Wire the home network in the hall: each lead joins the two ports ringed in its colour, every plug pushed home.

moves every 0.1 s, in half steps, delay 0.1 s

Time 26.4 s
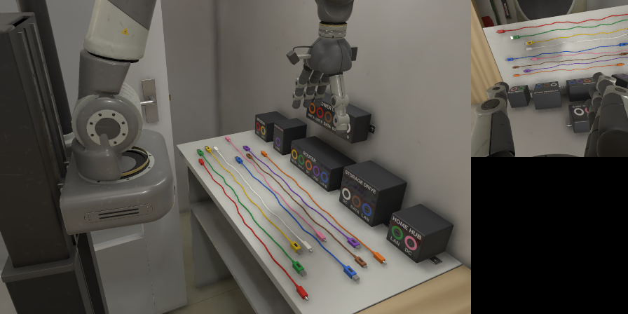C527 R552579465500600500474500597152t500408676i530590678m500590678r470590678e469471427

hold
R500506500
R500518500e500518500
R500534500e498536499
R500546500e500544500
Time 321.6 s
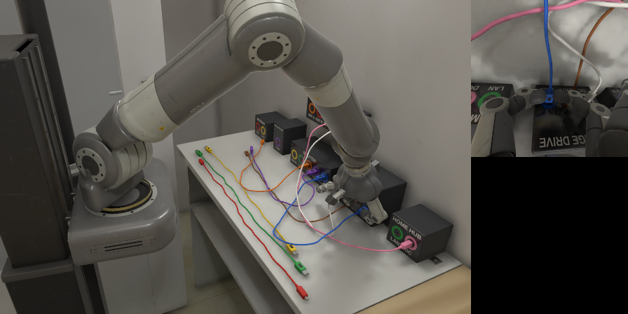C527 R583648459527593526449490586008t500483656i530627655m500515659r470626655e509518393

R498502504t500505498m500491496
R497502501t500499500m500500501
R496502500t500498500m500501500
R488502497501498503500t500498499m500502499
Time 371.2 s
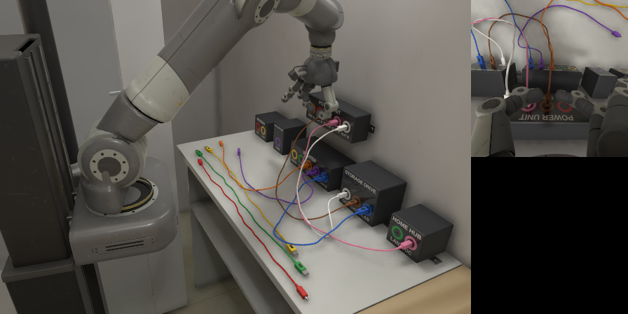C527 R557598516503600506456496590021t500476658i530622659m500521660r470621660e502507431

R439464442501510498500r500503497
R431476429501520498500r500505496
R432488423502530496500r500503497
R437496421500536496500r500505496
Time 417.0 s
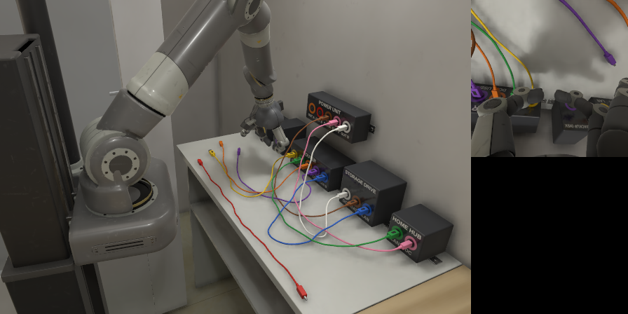C527 R526640544517597520436496576017t500478658i530625657m500519660r470625657e499514454

R434502558498432504500
R439504553499432502500
R439504552499430502500
R439508553497430501500
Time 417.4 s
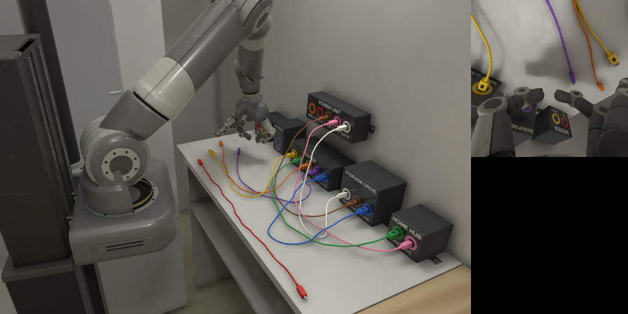C527 R511640557504597523406496534017t500478658i530625657m500519660r470625657e505522458

R440512554497430501500
R437514557497432501500
R435514556497438501500
R439514552500450500500
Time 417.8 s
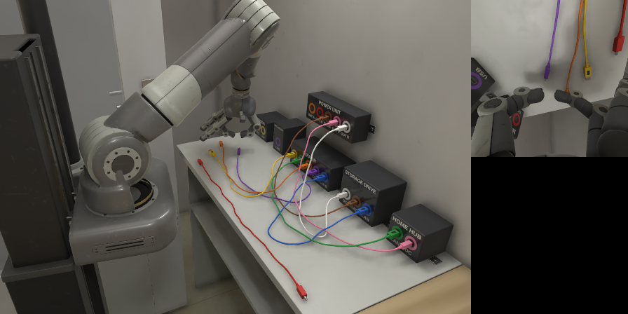C527 R497643569492598519402495482017t500478658i530625657m500519660r470625657e507533469

R450512543500464500500
R464506530500480500500
R478504521500492500500
R488502512
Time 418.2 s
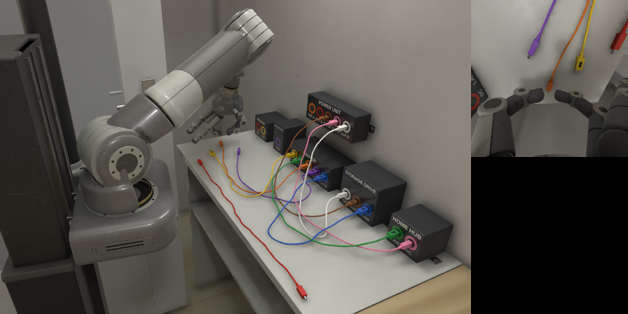C527 R487645578488598516409495459017t500478658i530625657m500519660r470625657e504539477

R493502506
hold
hold
hold
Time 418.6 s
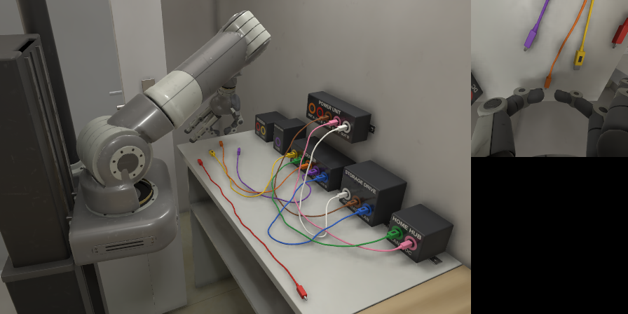C527 R486645579488598516409495459017t500478658i530625657m500519660r470625657e504539477

R500512496503510499500
R499526493503520499500e506502496
R499532488500524500500
R500534489500526500500
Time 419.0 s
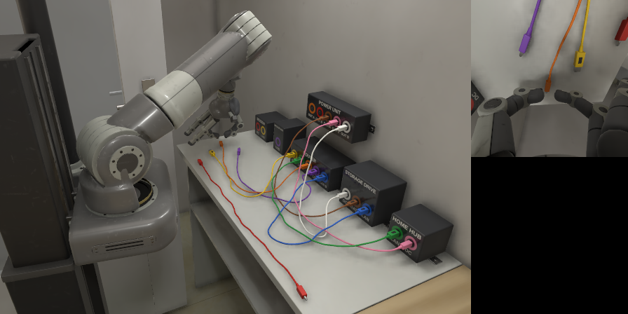C527 R486650578490598518405496471017t500478658i530625657m500519660r470625657e505539477

R500532489501516498500
R500532489500506500500
R501526494
R501518498
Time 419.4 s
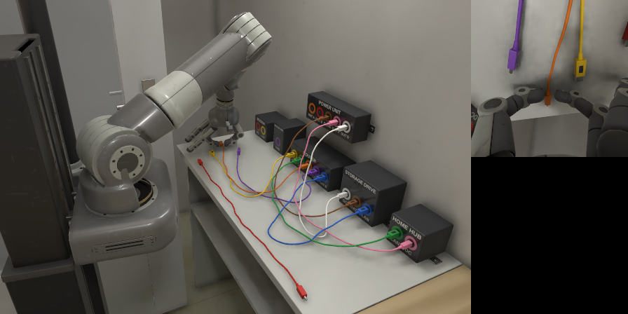C527 R486657576492598519402496478017t500478658i530625657m500519660r470625657e505541478

hold
hold
Rt500503500m500496500
Rt500504500m500495500
Rm500495500
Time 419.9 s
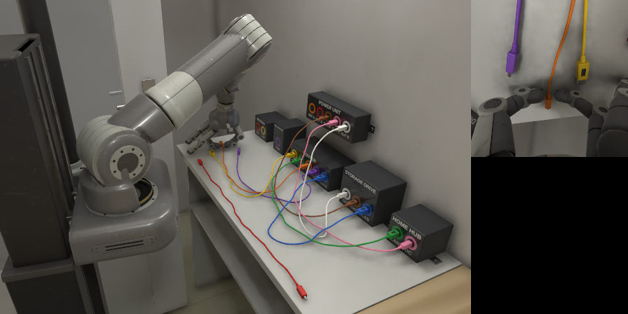C527 R486658576492598519402496478013t500480657i530625657m500517660r470625657e505541478

Rt500504500m500495500
Rm500495500
Rt500503501m500495500
Rt500504501m500495500
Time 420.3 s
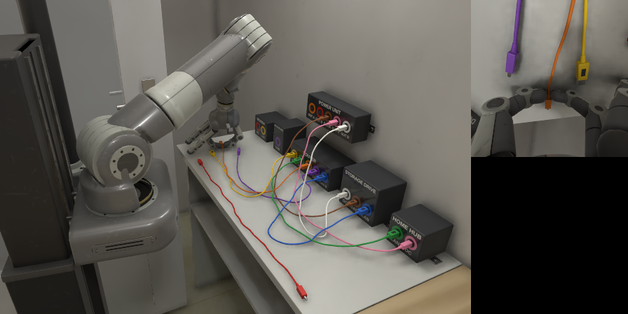C527 R486658576492598519403496478003t500484657i530625657m500511660r470625657e505541478

hold
Rt500502499m500495497r500499501
Rt500502498i500498502m500494496r500497503
Ri500497502r500495504
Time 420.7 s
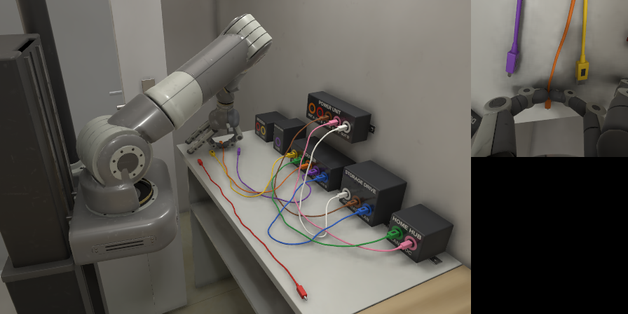C527 R486658576492598519403496478000t500486658i530625657m500509660r470624657e505541478

Ri500497503m500494497r500495504
Rt500503499r500496503
Ri500496503r500498502
Ri500498502
Ri500506494r500507494
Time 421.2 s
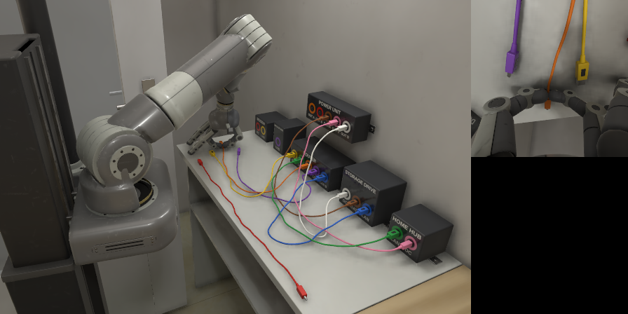C527 R486658576492598519403496478000t500486657i530620661m500508660r470619662e505541478

Ri500511490
Ri500506494
Ri500505495
Ri500502498
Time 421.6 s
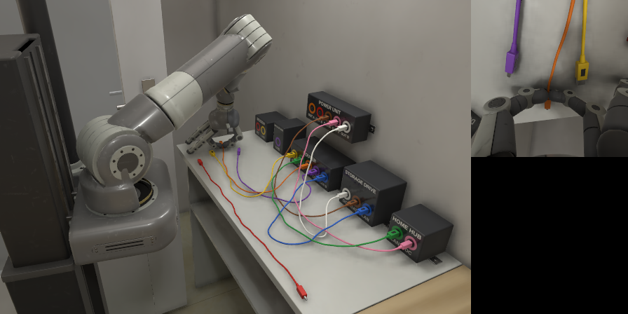C527 R486658576492598519403496478000t500486657i530626656m500508660r470626656e505541478

Ri500501499
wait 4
R503480499
R504458495
R507436490500506500500
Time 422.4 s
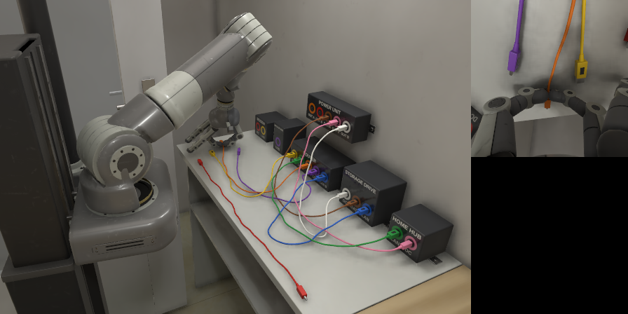C527 R486653576492598519403496478000t500486658i530626656m500508660r470626656e505538476

R512424483500514500500
R518418480500522500500
R522418475500528500500
R526420472500534500500
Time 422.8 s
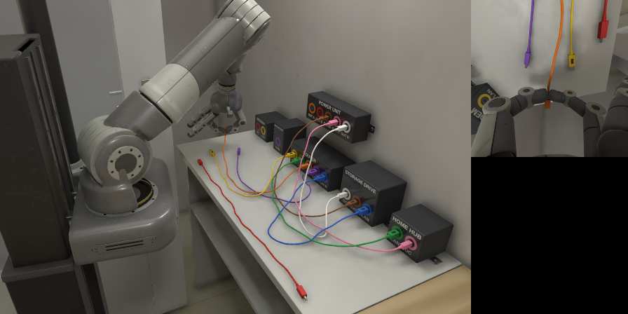C527 R490636571495598521400496494000t500486658i530626656m500508660r470626656e502526468

R530424467499538502500e484448453
R534432458499542502500e485450451
R539440452497544501500
R543444449498544499500
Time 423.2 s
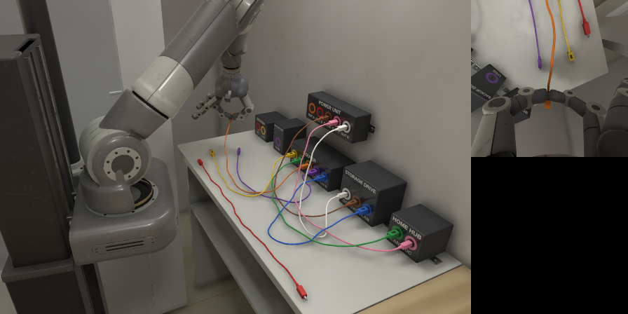C527 R498620562501598521404495526000t500486658i530626656m500508660r470626656e498514457

R546452446498546499500
R548456443499548502500
R549456441499546502500
R550458442498544499500
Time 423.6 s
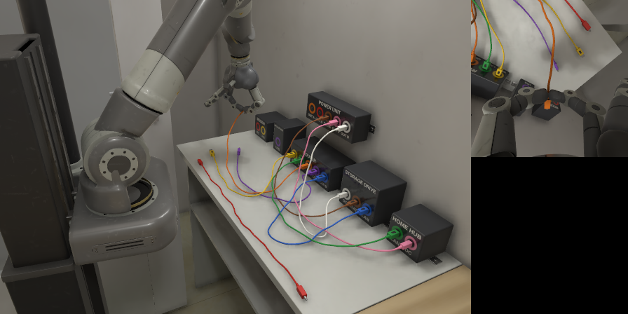C527 R509610550508598520419495558000t500486658i530626656m500508660r470626656e491503446

R553462445498544499500
R558468445497542501500
R563476447499538502500
R571488455500532500500
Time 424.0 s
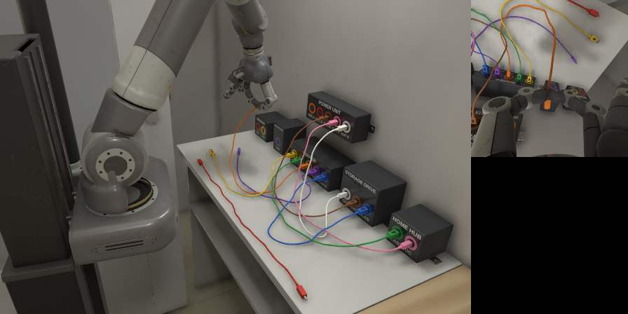C527 R522603537513598516442495581000t500486658i530626656m500508660r470626656e485498439

R576500464498528499500
R573510478498520499500
R567516493500512500500
R548516500500506500500
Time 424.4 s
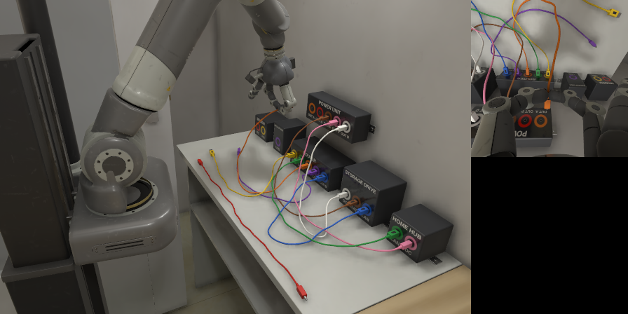C527 R538604532515598513456495590000t500486658i530625656m500508660r470626656e490501439

R531510505
R517504506
R509504504
hold
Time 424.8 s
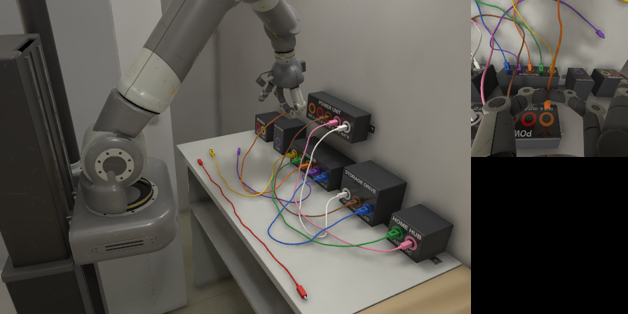C527 R543606533515598513456495590000t500486658i530625656m500508660r470626656e493503440

hold
hold
hold
hold
R515498507502500496500
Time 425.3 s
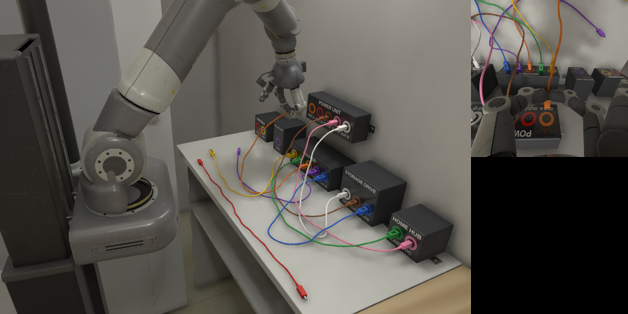C527 R543606533516598513456495590000t500486658i530625656m500508660r470626656e493503440

R529498513503500493500
R531500514e516514507
R526500512e519516506
R518500508501500498500
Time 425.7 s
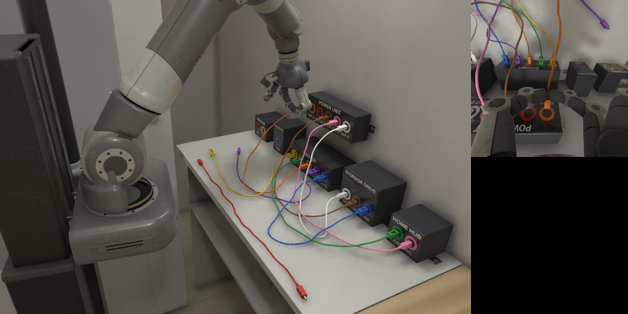C527 R548606536519597514456495590000t500486658i530625656m500508660r470626656e496506442

R513500506
R509500504
R511500505
R511498505
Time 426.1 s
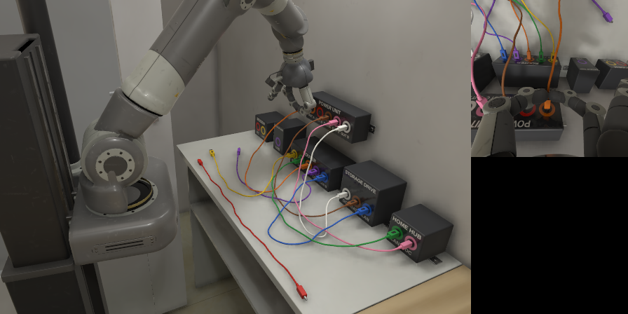C527 R551606537519597514456495590000t500486658i530625656m500508660r470626656e497507443

R513498506
R515498507
R516498507
R519496506
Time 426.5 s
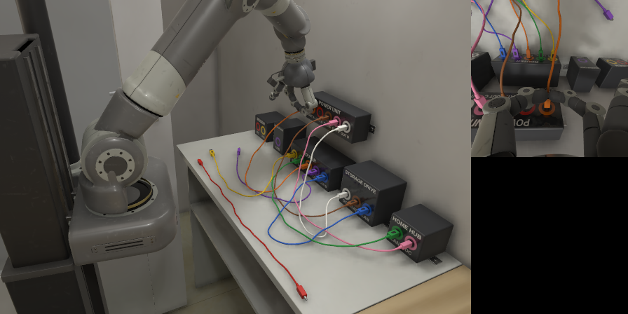C527 R552606538519597514456495590000t500485658i530625656m500508660r470626656e498508444

R521496507
R516498507
hold
hold
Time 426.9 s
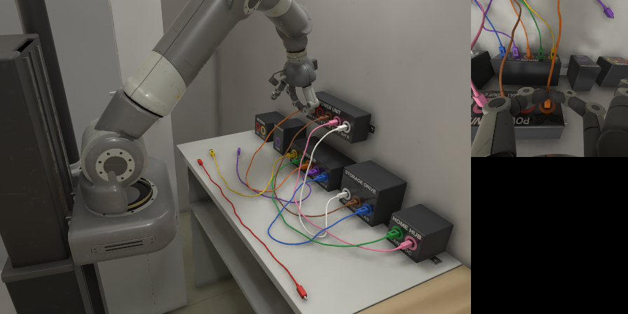C527 R553606538519597514457495590000t500485658i530625656m500508660r470626656e499509444

hold
R505498502t500494500i500499500m500512500r500499501
R501498498t500492500m500514500
R499498497t500492500i500501499m500514500
Rt500493501i500503497m500504501
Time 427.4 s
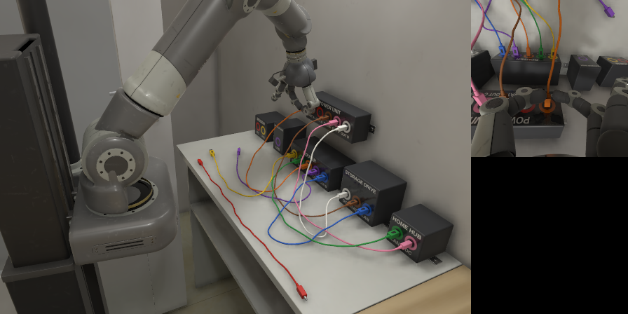C527 R553605538520597514456495590017t500479658i530621660m500520660r470625657e498508444

Rt500499500i500503497m500499500
Rt500501500i500505496
Rt500502500
Ri500504496
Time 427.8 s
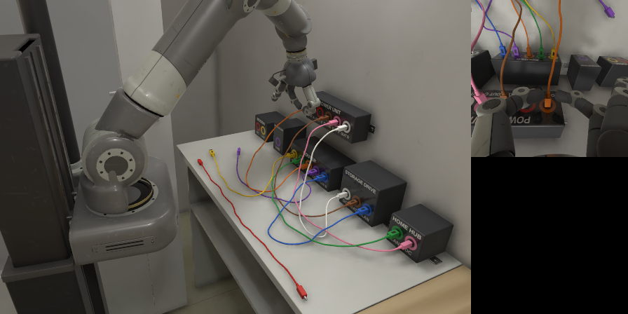C527 R553605538519597515456495590017t500478658i530624658m500519660r470625657e498508444

R498500499i500501499
hold
hold
R500498500
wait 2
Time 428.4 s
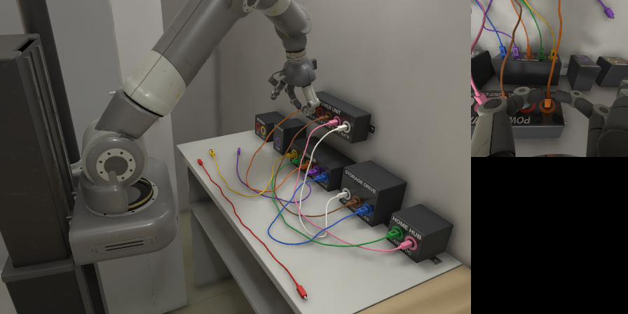C527 R553605538519597515456495590017t500479658i530625657m500519660r470625657e498508443

R490482498t500491500m500509500
R477464496t500483502m500517503
R451458502t500482509m500524515
R430466510500498500500t500479517m500520517
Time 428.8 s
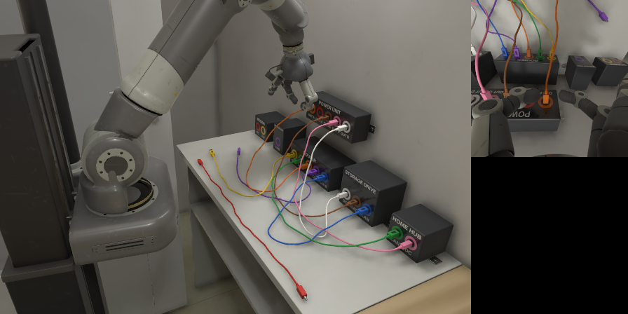C527 R547599538520597515456495590045t500466661i530625657m500535666r470625657e493504442

R415482519500486500500m500514512
R405498525501474498500
R404508529503464499500
R405514532504458500500
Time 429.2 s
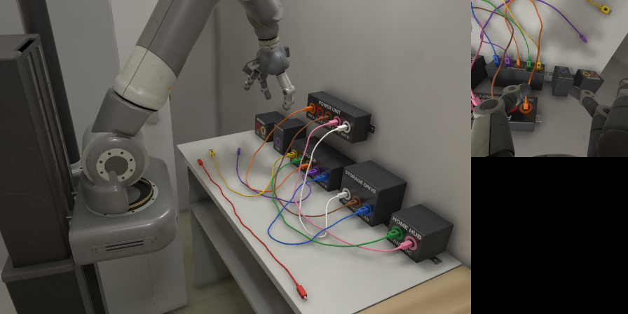C527 R527598543518597519441495580076t500450676i530625657m500549678r470625657e486499441

R408524533504454500500t500500499e505500494
R415536534507450499500t500499500
R426552537506448501500
R434564538506448501500
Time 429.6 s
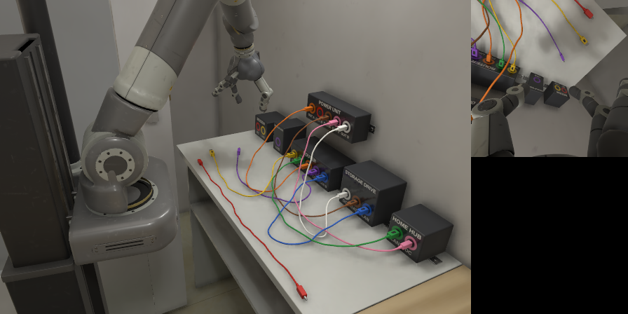C527 R507606551510595528415493552076t500450676i530625657m500549678r470625657e489501442

R444574541508450501500
R451578540507452503500
R458582534505458502500
R464584526505466502500
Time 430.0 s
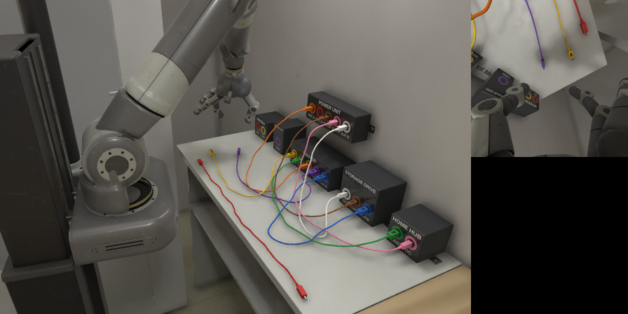C527 R496623560497594533402491518076t500449676i530625657m500549678r470625657e500512449

R468576516504476502500
R477564507502486501500
R485546504502492501500
R490532502
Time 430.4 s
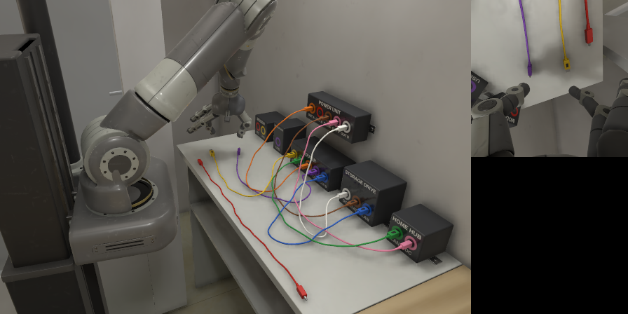C527 R490637563492594534401490504076t500449676i530625657m500549678r470625657e505520456

R496518500
R498510499
hold
hold
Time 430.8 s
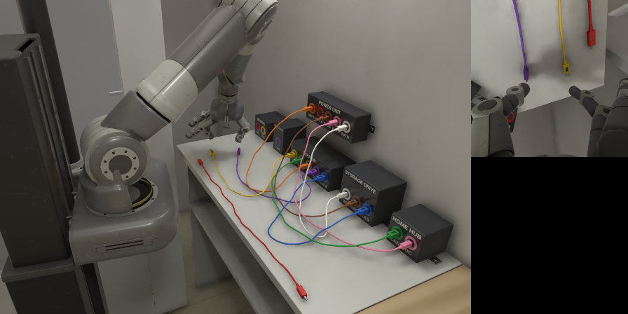C527 R489640563492593534401489504076t500449676i530625657m500549678r470625657e505521457

hold
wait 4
R501516503
R502532505
R500534504
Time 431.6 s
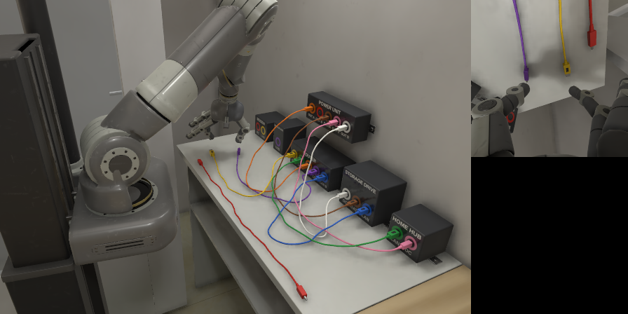C527 R490643563492594534401489505076t500449676i530625657m500549678r470625657e506523459

R500526500
R501518498
R500512500
R502506501
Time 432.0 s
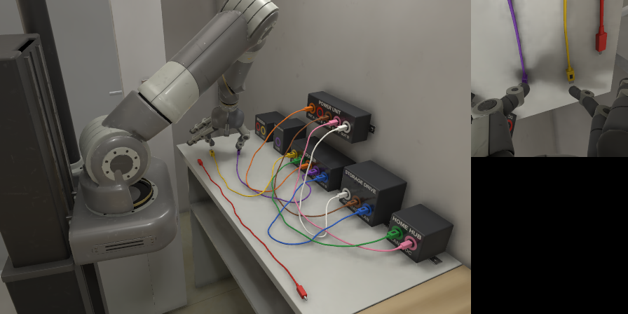C527 R490648563492594534401489504076t500449676i530625657m500549678r470625657e506525461

R507502499
R509500500
R510500498
R510500498
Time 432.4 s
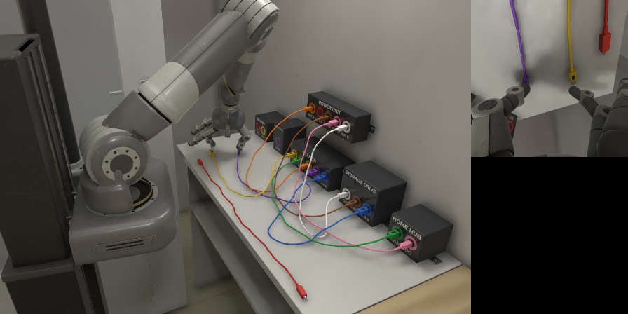C527 R491648563492594535401490504076t500450676i530625657m500549678r470625657e507525460

R509500500
R509502500
R507502499
R508504497t500499500
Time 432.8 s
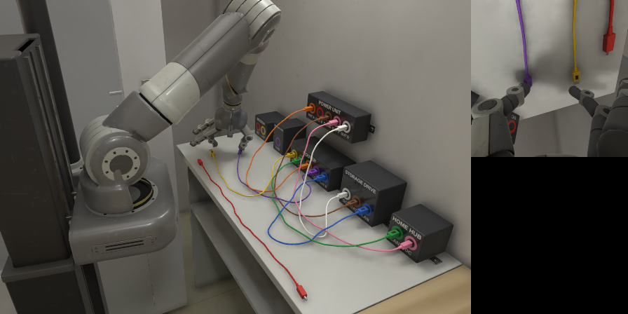C527 R493648563492594534401490505076t500450676i530625657m500549678r470625657e508525460

R507504499
R506506501t500499500
R503508499
R500510500
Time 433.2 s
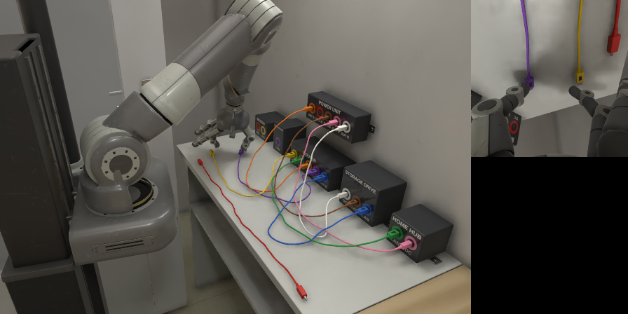C527 R495649563492594534401490505077t500449676i530625657m500549678r470625657e509526459

R502508501
hold
R501500498t500501500
hold
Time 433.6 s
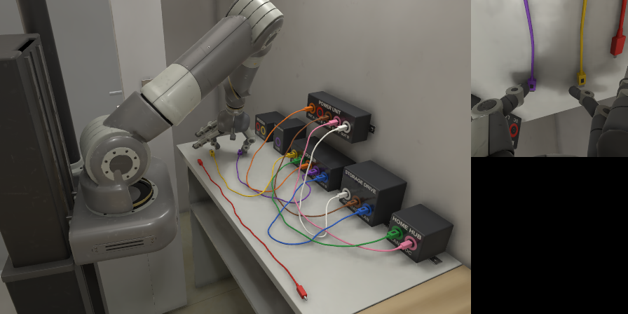C527 R495650563492593534401489504077t500449676i530625657m500549678r470625657e509527460

hold
R500490500498502499500m500496497
R500482500496502498500t500500501m500488486
R504478500495502498500t500499500m500486483
R509482500495502498500t500499500m500489487
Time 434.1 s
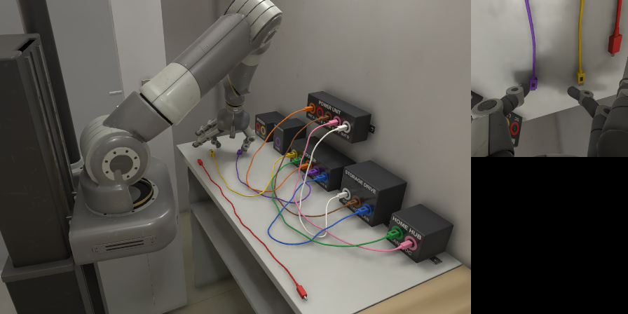C527 R495648563493594533401490506067t500449676i530625657m500539669r470625657e507525460

R513486499493502497500m500490495
R517490497493502497500m500490499
R519494497492504499500m500491500
R521496496492504499500t500509499i500497503m500494496r500497502
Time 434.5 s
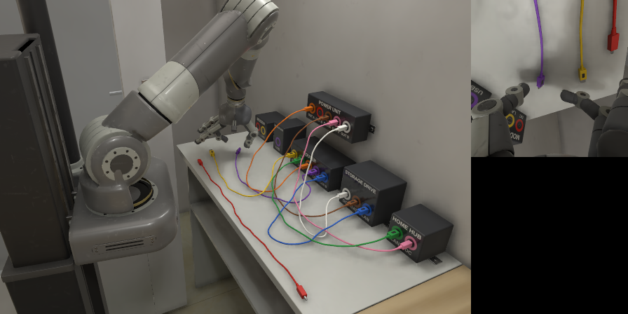C527 R498645562495596528401493508054t500449676i530625657m500526661r470625657e506524461

R521500498493502497500t500491500i500499500m500497499r500501500
R519500497493502497500t500494500m500496500r500501499
R519500497494502499500t500491501i500501499
R517500497495502498500t500493500
